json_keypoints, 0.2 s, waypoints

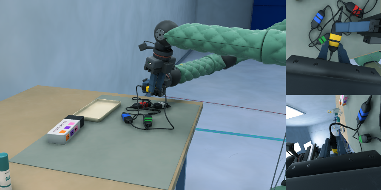R 754 609 119, 21 98 0, 0 0 -100, 19. L 709 637 129, 20 -10 -98, -45 -89 0, 27. Camera 370 1745 458, 31 -90 -29, -94 -33 2
{"right": {"points": [728.5, 491.4, 119.3, 753.7, 608.8, 138.4, 753.6, 608.7, 99.4]}, "left": {"points": [685.5, 648.7, 246.0, 698.8, 615.9, 128.9, 720.0, 657.8, 129.1]}}

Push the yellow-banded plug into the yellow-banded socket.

{"right": {"points": [724.5, 494.2, 120.0, 747.8, 611.9, 129.7, 747.8, 611.9, 109.7]}, "left": {"points": [678.1, 651.3, 246.4, 698.7, 629.6, 129.8, 708.3, 648.6, 129.8]}}
